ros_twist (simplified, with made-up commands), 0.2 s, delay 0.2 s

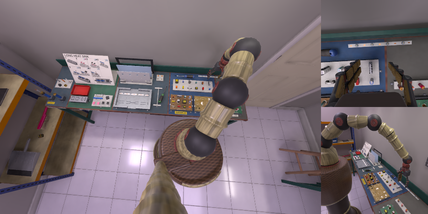R 549 -494 81, 3 -1 -100, -35 -94 0, 88. Base. Camera 33 169 1051, 34 -9 -93, -27 -96 0

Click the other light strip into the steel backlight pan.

twist: {linear: {x: 0.063, y: -0.064, z: -0.115}, angular: {x: -0.01, y: -0.02, z: 0.00}}
gripper: {position: 0.088}
cmd_vel: {linear: {x: 0.000, y: 0.000}, angular: {z: 0.00}}
